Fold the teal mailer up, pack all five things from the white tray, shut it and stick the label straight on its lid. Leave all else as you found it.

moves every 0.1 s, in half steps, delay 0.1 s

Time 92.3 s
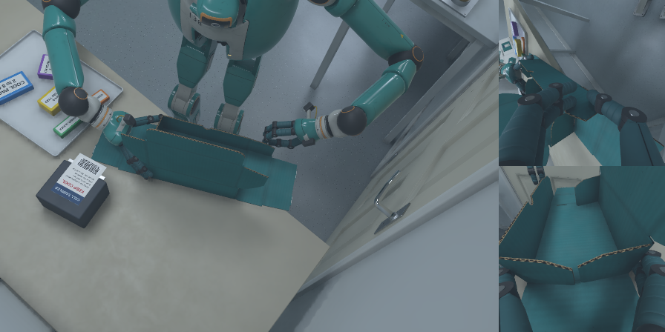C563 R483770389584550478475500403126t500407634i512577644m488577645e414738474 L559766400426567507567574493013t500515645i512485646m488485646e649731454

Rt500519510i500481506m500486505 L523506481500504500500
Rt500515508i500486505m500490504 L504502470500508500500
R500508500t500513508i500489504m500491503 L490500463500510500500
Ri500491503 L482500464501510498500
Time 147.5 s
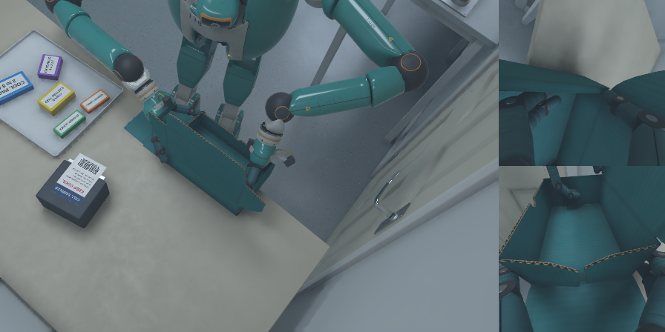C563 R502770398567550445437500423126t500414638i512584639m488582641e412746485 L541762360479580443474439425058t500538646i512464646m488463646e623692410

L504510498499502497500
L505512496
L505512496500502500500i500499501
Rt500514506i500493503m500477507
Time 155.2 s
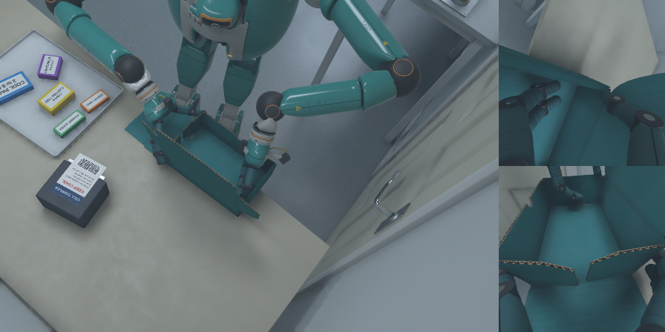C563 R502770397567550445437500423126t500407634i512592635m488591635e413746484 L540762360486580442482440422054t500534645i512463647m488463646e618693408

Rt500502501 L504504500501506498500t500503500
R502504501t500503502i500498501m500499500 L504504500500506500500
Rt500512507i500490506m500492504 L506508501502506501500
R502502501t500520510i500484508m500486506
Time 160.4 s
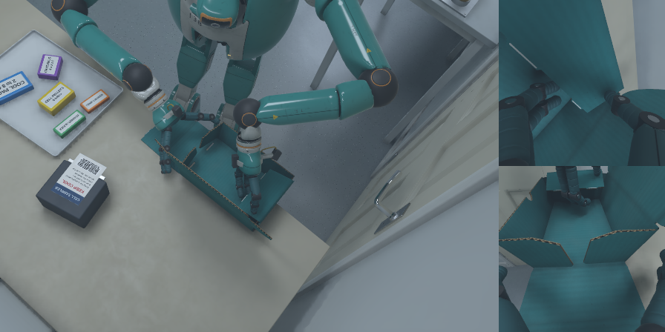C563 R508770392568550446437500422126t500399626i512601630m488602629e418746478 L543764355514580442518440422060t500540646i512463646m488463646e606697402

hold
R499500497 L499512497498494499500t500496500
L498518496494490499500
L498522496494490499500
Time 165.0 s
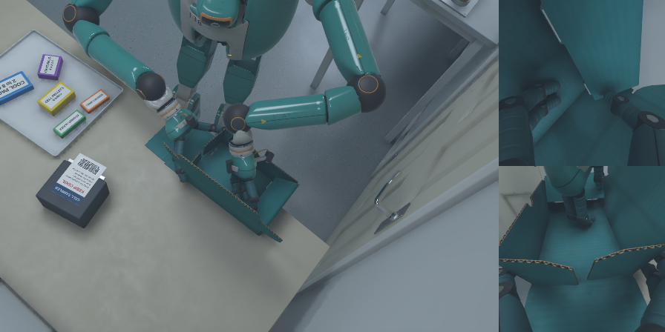C563 R516770386567550445437500423126t500414637i512589637m488585639e426748471 L543769353521576439524435428060t500539646i512463646m488463646e601702400

Rt500516508i500483508m500486506 Li500487501
Rt500515507i500488505m500486505
Ri500489505m500486506
Rt500516507m500486506
Rm500486506 Lt500498500
Rm500485506
Li500487501
hold
Rm500484506
R506506494
R506508494t500515507m500483507 Lt500498500
R506510494
hold
Rm500482507 Lm500488501
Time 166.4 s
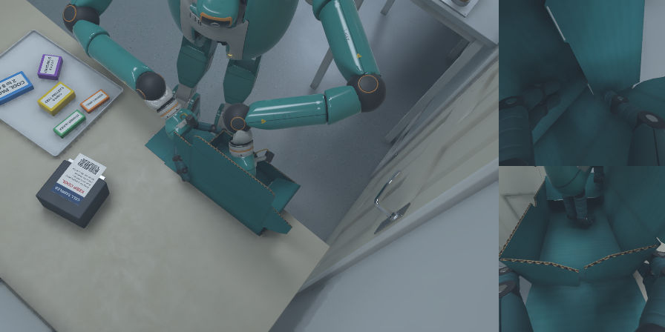C563 R516770386567550445437500423126t500415638i512584639m488582640e426748471 L543768353521576438524435428059t500538646i512462647m488462647e601702400

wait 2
L509506501512510503500
Rt500515507i500490505m500481507 L516494500522520506500
L523490497526522507500i500490501m500490500
L523488497527522505500i500495500m500496499
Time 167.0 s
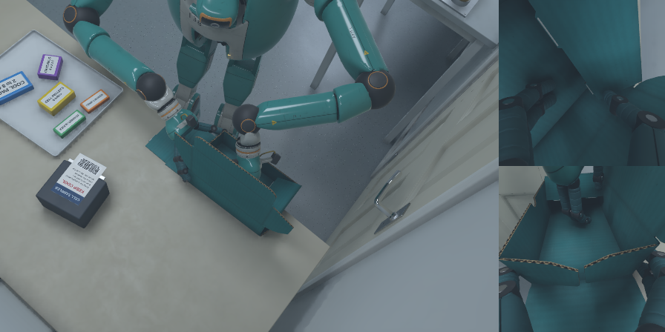C563 R517770385567550445437500422126t500415638i512583640m488582641e426748471 L545767354512584447517446418068t500538646i512452648m488452648e608698402

Rm500480507 L522488495527522505500i500506499m500506499
R500510500502502501500 L523494493526524504500t500500499i500510499m500510499
L527496491517528503500t500501500i500510499m500510500
L527500491503532502500t500503500m500506500
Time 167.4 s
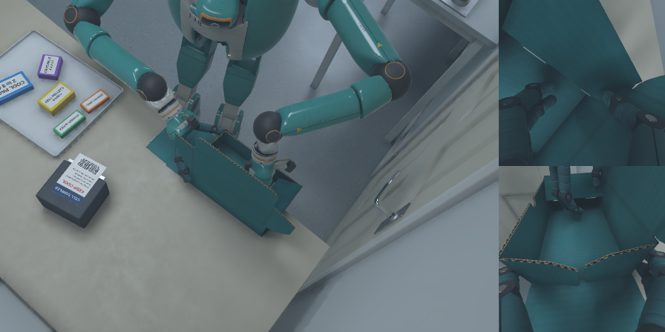C563 R517770385567550445437500423126t500414638i512583640m488581641e427748471 L549765353501592461502461408059t500535645i512459647m488460647e615694406

L525500490492532502500i500504500
Ri500492504m500479507 L521498489485528502500t500504501i500502500
L514494488479522504500t500504501
Rt500518508i500486506m500481507 L513488487476516504500t500502501
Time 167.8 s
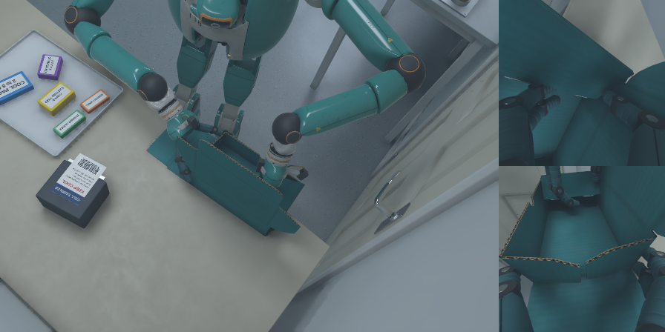C563 R517771385567550445436500423126t500424643i512580642m488566646e427748471 L553764351490587452484451414060t500539646i512461647m488462647e623692411

Rt500492497i500503499m500517494 L510488487479508504500t500501500
Rm500521493 L509494489484502504500t500499500
Ri500509497 L506500494
Lt500499500
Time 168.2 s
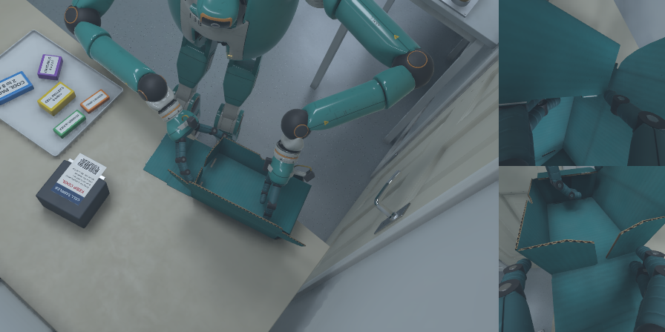C563 R517771385567550445436500423126t500417641i512582641m488580642e427748471 L554761349486580442482441422060t500540646i512462647m488462647e627692413

R500500500m500503499 L500500500
Lt500499500
hold
hold
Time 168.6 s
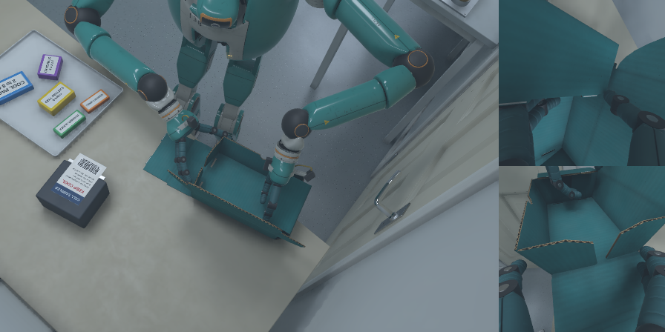C563 R517770385567550445436500423126t500416640i512583641m488583641e427748471 L554761349486580442482441422060t500539646i512462647m488462647e627692413

hold
Rt500502501i500498501m500498501
Rt500505503i500495503m500495503 Lt500498500
Rt500508505i500492505m500492505 Lt500498499
Rt500507505i500492505m500492505
Rt500505503
hold
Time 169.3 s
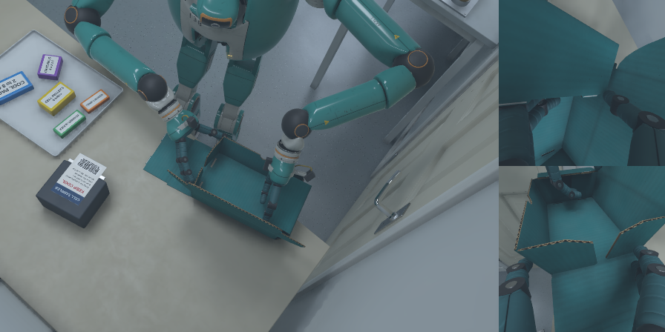C563 R517771385567550445436500423126t500424645i512575646m488575646e427748471 L554761349486580442482441422059t500538645i512462647m488462647e627692413

Lt500499500
hold
Rt500506500i500494500m500494500 L495502504500494500500
Rt500512500i500488500m500488500 L480500514498472499500
R495498501500496500500m500489500 L470494522498458499500
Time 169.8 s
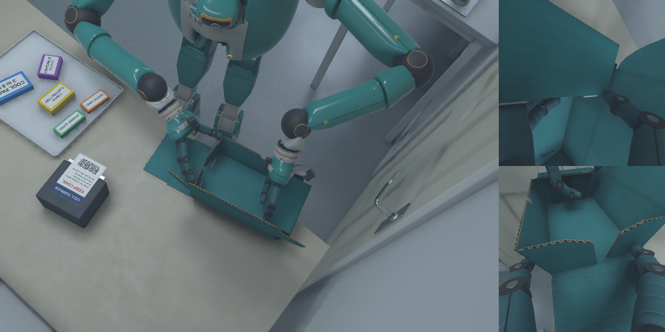C563 R517771385567550445436500423126t500428646i512571647m488571647e427748471 L554761349489580441486440421059t500538645i512462647m488462647e624693411

R479486508500480500500t500510500i500490499m500490499 L471486520497462501500t500500501
R467468512499472502500t500499500i500490499m500489499 L480472514497472501500
R470448510500478507500t500493500i500489500m500489500 L492444509t500501500
R485430502502490515500i500488500m500488500 L500418507501494498500
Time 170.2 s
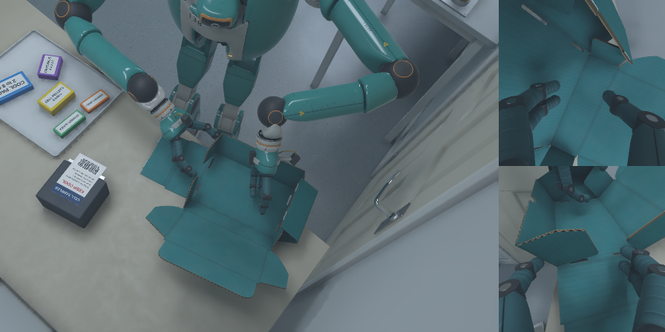C563 R512766387573551454447499415103t500437646i512557647m488556646e419738469 L549756353504579439506439421059t500538646i512462647m488462647e618693407

R504414490503502525500i500488500m500487500 L507408507504494500500
R525418475504506533500i500488500m500488500 L512418503510490506500
R550446453505500531500i500488500m500488500 L521448496519478514500
R569476437505494526500i500488500m500488500e589434416 L530478493528466519500
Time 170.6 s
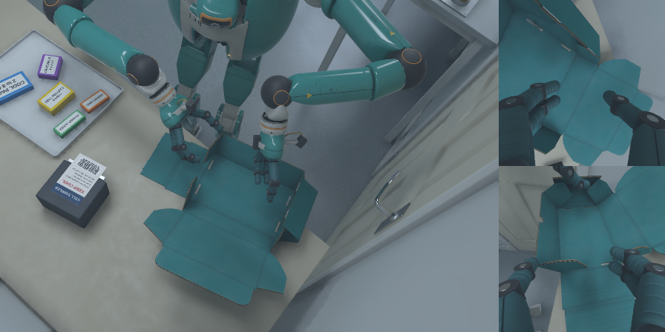C563 R515749384561565456449490415096t500430645i512543647m488542647e425722455 L551738354505582444514443419059t500539645i512462647m488462647e619685409

R578496430503490523500i500488500m500488500e605446428 L534494490532460520500
R576512436503490518500t500502501i500492500m500493500e609462445 L535498489533460523500
R566542449503494511500t500521501i500493499m500494499 L534500490533460523500
R551560463500498504500t500514500i500496500m500496500 L536504491533460523500
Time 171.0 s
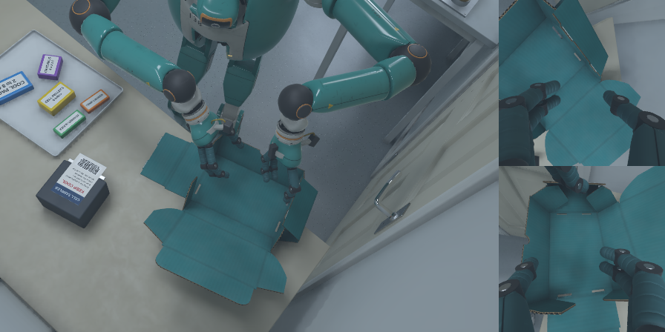C563 R531750369553576462457486411083t500431646i512531647m488531647e448715442 L558736353504594467546469417059t500539645i512462647m488462647e620685410

R526540481t500518499i500496500m500496500 L532504489533460523500
Rt500515499 L534506490533458523500
Rt500515499 L534512490534460521500
Rt500513500 L536514491533460523500
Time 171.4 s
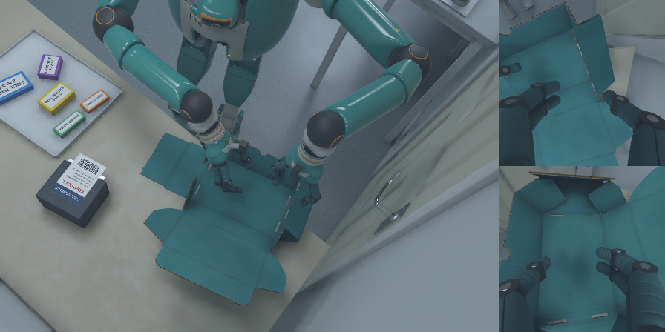C563 R536757366553576462457485411057t500453646i512527647m488527646e453716442 L566738351494599492573499432059t500539645i512462647m488462647e621687410

Rt500512500 L537516492533460523500
Rt500512500 L534514490528464519500e500508500
Rt500504499i500497499m500497499 L518508494515480509500
Rt500512497i500490498m500490498
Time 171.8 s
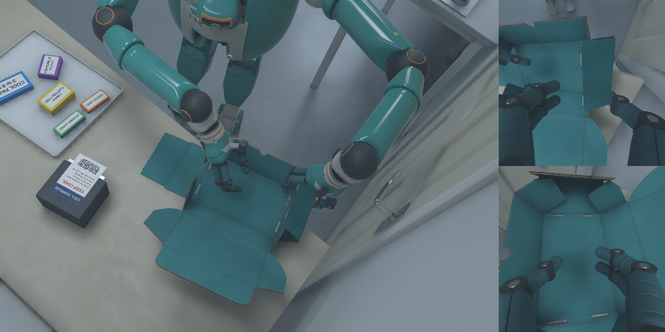C563 R536757366553576462457485411042t500468646i512526647m488526646e453716442 L573741350478597510587524458059t500539645i512462647m488462647e621689410

Rt500504500i500501500m500501500 L499502502
Rt500508499i500497500m500496500
Rt500499501i500505501m500505501
hold
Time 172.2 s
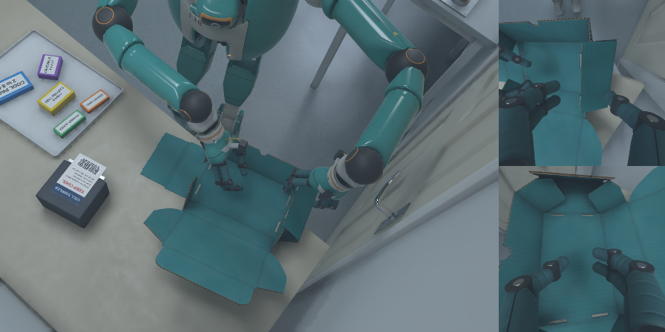C563 R536757366553576462457485411031t500475644i512523646m488522646e453716442 L573741350478597510587524458059t500539645i512462647m488462647e621689410

R502498501
hold
R502500501
Ri500501500
hold
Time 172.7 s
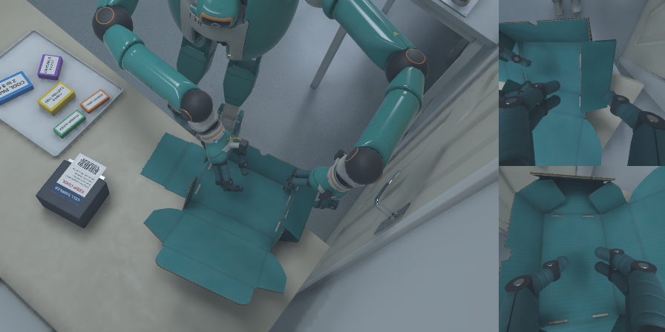C563 R536757366553576462457485411036t500473645i512526646m488526646e453716442 L573741350478597510587524458059t500539645i512462647m488462647e621689410

R499500502t500498500i500503500m500503500
R485478509500498500500t500489500i500511500m500511500
R461448521t500481500i500519500m500519500
R435448526502494497500t500475500i500525500m500525500 L482500506496484495500
R416476526504490493500t500481500m500520500 L458502514493462489500
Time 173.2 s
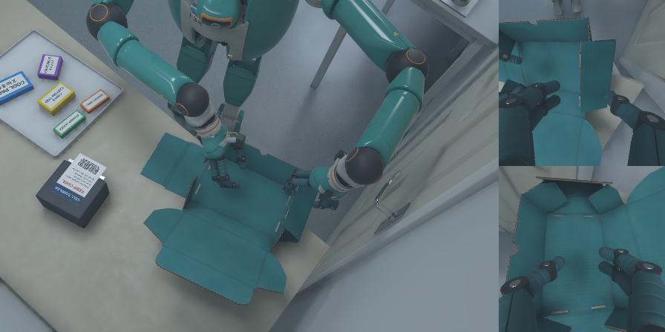C563 R531749369554576462458485410061t500460645i512538647m488538647e444714444 L572741350479597510588524459059t500539645i512462647m488462647e621688410

R405496524505488491500i500512500 L445502521489450487500
R403500525505488491500e423516537 L445500521486448484500
R404504523505486491500t500498500e432514538 L445502521486448484500
R405512522506486490500e443518540 L443508521488448486500
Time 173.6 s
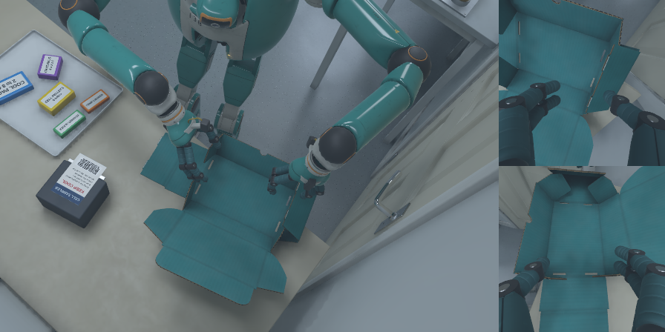C563 R510748375561573470465490407091t500446645i512554647m488554647e427718452 L561741354489599494599510492059t500539645i512462647m488462647e620686409

R417532513505486489500 L453532516491458488500
R434560504505484489500 L464566513495472492500
R454582495507484488500 L479588508498486496500
R471588489506484490500 L487592506
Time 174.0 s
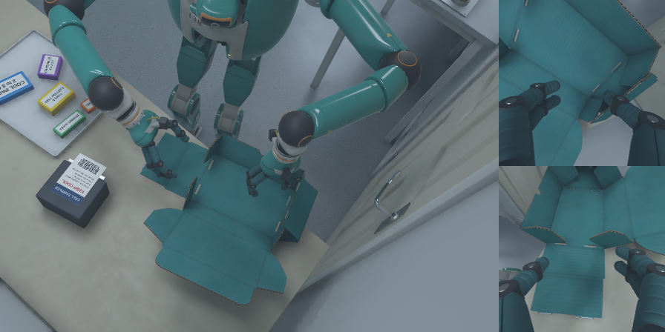C563 R494757377570568480476497403092t500445645i512554647m488554647e424726457 L552751357500599486598503519059t500539645i512462647m488462647e614691406

R485568491504488493500 L490594505e491538495
R495528497 L489594503e489538495
L492570502e490530496
L498538503
